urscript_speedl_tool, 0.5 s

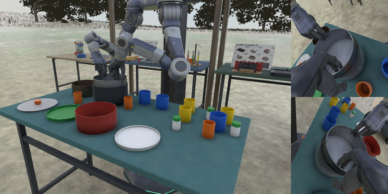R -282 272 1258, -9 99 12, 63 15 -76, 30, tips 15 24 124, 23 69 125, 7 69 125, -10 40 66, -22 39 60. L -141 272 1083, 9 99 -11, 62 -15 -77, 29, tips 15 -24 124, 25 -68 125, 6 -69 125, -10 -40 66, -21 -39 60. Base. Camera 426, 0 32 95, 100 0 0

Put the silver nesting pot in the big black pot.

speedl(in_tool([0.000, 0.024, 0.121, 0.00, 0.00, 0.00]), a=5) # right
rq_move(221) # right
set_thumb([0.000, 0.000, 0.000]) # right
set_index([0.000, 0.000, 0.000]) # right
set_middle([0.000, 0.000, 0.000]) # right
set_ring([0.000, 0.000, 0.000]) # right
set_little([0.000, 0.000, 0.000]) # right
speedl(in_tool([-0.002, -0.022, 0.123, 0.00, 0.00, 0.00]), a=5) # left
rq_move(218) # left
set_thumb([0.000, 0.000, 0.000]) # left
set_index([-0.002, -0.003, 0.002]) # left
set_middle([0.000, -0.002, 0.000]) # left
set_ring([0.000, 0.000, 0.000]) # left
set_little([0.000, 0.000, 0.000]) # left
set_base([0.000, 0.000, 0.000])
